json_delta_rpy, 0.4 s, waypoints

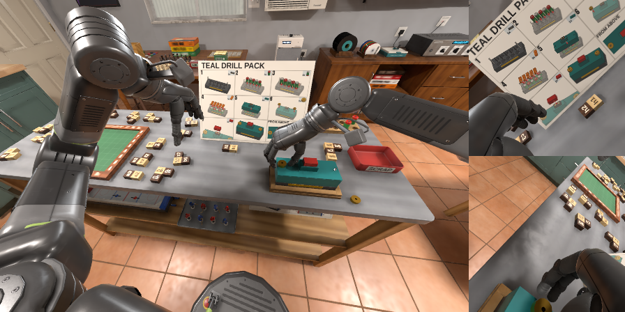R 463 -3 57, 0 -1 -100, -24 97 -1, 32, tips 15 23 124, 24 70 125, 6 70 125, -10 40 65, -21 38 58. L 420 255 167, -1 0 -100, -100 0 1, 96, tips 15 12 123, 21 -106 124, 4 -106 125, -13 -107 122, -28 -104 102. Base. Head 18 40. Camera 136 27 414, 64 24 -73, 31 -95 -4

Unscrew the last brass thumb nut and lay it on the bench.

{"right": {"position": {"x": -0.1, "y": 0.7, "z": 0.5}, "rotation": {"roll": 0.7, "pitch": 0.2, "yaw": -42.1}, "thumb": {"thumb_x": 0.2, "thumb_y": -0.1, "thumb_z": -0.8}, "index": {"index_x": -0.1, "index_y": -0.5, "index_z": 0.0}, "middle": {"middle_x": 0.0, "middle_y": -0.5, "middle_z": 0.0}, "ring": {"ring_x": 0.0, "ring_y": -0.1, "ring_z": 0.7}, "little": {"little_x": -0.1, "little_y": 1.0, "little_z": 1.3}}, "left": {"position": {"x": -0.1, "y": 0.3, "z": -0.2}, "thumb": {"thumb_x": 0.0, "thumb_y": -0.1, "thumb_z": 0.0}, "middle": {"middle_x": 0.0, "middle_y": 0.1, "middle_z": 0.0}}}
